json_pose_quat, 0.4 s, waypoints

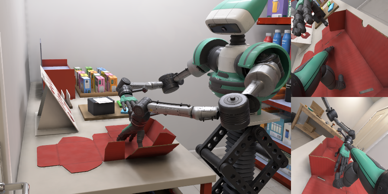R 458 -92 957, 2 46 -89, 4 89 46, 96, tips 16 15 107, 27 143 97, 5 153 101, -18 145 98, -38 124 84. L 488 56 875, 1 11 -99, -11 99 11, 96, tips 15 -19 106, 25 -144 96, -3 -159 94, -17 -147 95, -38 -124 85. Base. Camera 839 1270 1379, -29 -93 -22, -95 30 1
{"right": {"position": [0.458, -0.092, 0.957], "rotation": [0.007, 0.021, 0.971, 0.237], "gripper": 0.096, "thumb": [0.016, 0.015, 0.107], "index": [0.027, 0.143, 0.097], "middle": [0.005, 0.153, 0.101], "ring": [-0.018, 0.145, 0.098], "little": [-0.038, 0.124, 0.084]}, "left": {"position": [0.488, 0.056, 0.875], "rotation": [0.006, -0.057, 0.997, 0.055], "gripper": 0.096, "thumb": [0.015, -0.019, 0.106], "index": [0.025, -0.144, 0.096], "middle": [-0.003, -0.159, 0.094], "ring": [-0.017, -0.147, 0.095], "little": [-0.038, -0.124, 0.085]}, "base": [0.000, 0.000, 0.000]}

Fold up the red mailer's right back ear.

{"right": {"position": [0.549, -0.151, 0.924], "rotation": [0.033, 0.179, 0.973, 0.142], "thumb": [0.015, 0.015, 0.107], "little": [-0.039, 0.125, 0.083]}, "left": {"position": [0.487, 0.062, 0.859], "rotation": [-0.004, -0.059, 0.996, 0.071], "thumb": [0.016, -0.016, 0.107], "index": [0.027, -0.142, 0.098], "middle": [-0.005, -0.156, 0.098], "ring": [-0.017, -0.146, 0.097], "little": [-0.038, -0.123, 0.085]}}
